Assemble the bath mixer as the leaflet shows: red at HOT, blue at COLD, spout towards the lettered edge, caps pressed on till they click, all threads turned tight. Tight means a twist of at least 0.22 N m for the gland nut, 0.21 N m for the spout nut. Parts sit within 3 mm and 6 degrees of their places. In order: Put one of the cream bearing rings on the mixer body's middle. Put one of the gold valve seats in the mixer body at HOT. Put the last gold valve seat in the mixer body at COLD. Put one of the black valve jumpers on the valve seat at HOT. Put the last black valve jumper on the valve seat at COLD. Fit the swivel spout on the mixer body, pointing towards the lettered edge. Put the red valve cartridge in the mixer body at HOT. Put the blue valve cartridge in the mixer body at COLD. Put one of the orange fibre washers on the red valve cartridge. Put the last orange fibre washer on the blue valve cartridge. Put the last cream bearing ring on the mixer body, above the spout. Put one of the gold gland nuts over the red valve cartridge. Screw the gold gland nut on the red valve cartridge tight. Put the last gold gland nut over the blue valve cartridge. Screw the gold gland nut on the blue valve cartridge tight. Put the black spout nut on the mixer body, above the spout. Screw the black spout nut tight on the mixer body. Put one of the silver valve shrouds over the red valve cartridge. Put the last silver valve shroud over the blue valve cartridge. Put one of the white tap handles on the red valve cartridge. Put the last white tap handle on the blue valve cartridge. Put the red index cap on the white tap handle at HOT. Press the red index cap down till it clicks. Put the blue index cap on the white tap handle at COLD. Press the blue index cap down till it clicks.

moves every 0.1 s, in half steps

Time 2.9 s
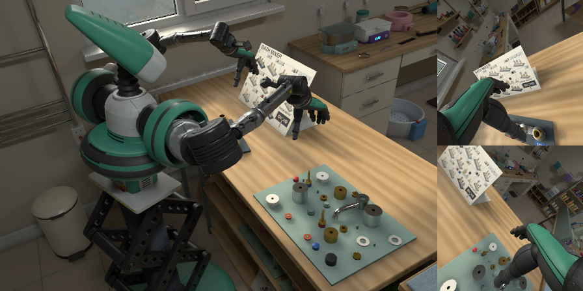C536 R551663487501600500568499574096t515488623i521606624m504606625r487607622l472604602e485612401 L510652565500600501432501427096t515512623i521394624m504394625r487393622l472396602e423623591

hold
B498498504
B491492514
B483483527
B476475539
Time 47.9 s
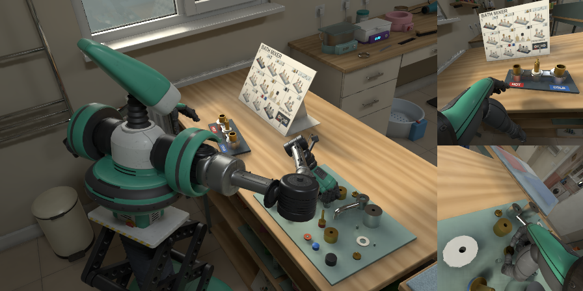C536 R568730476500600500578500437009t517529606i518562608m506543574r490540566l479539560e531662411 L445714588536589472429506429096t515512623i521394624m504394625r487393622l472396602e336705556

Rt500503500i501495500
Rt500500499i500499499
Rt500503498i501496497m500500498r500500498l500501498
Rm500500497r500500497l501500497
Rt500504499i501495498m500500497l501500497
Rm500500497r500500497l501500498
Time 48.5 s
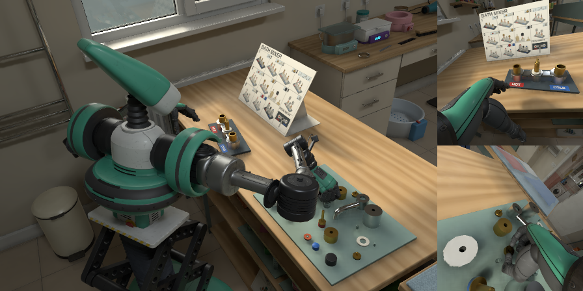C536 R567730476500600500578500438008t518530606i518562608m506543571r490540563l479539557e531662411 L445714588536589472429506429096t515512623i521394624m504394625r487393622l472396602e336705556

Rm500500497r500500497l500500498
Rm500500497l500500498
Rm500500497r500500497l500500498
R500496498
R500490498m500500497r500501498l500501498
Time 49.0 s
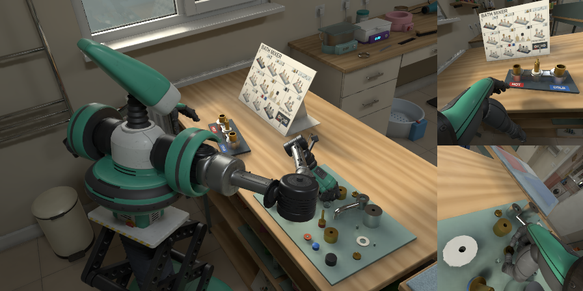C536 R567730476500600500578500438008t518530607i518562608m506543567r490540559l479539554e531662411 L445714588536589472429506429096t515512623i521394624m504394625r487393622l472396602e336705556

R500480500500498500500
R498470502500494498500
R495460505500490498500m500501499r499501499l500501499
R492452513500486500500
R484444526500480500500
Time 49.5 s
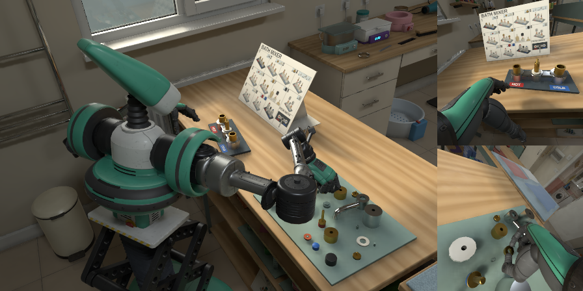C536 R566721478500600500583500444008t518530607i518562608m506544564r490541557l478541552e529661409 L445714588536589472429506429096t515512623i521394624m504394625r487393622l472396602e336705556

R474438545500470500500
R463442562500464500500
R456452571500460500500
R454464570500458498500
R456470569500458498500
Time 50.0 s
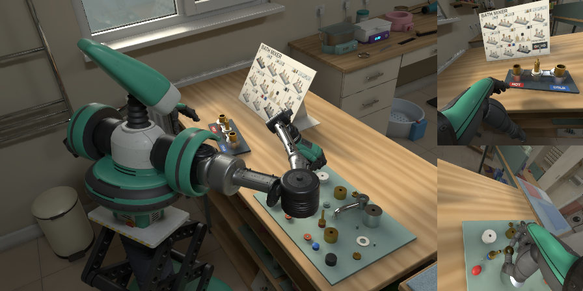C536 R557709493501600500596499473008t518530607i518562608m506544564r490542557l478541552e533662414 L445714588536589472429506429096t515512623i521394624m504394625r487393622l472396602e336705556

R459476567500458500500
R459478563500458500500
R459480561500458500500
R460480559500458500500
R458482557500458500500
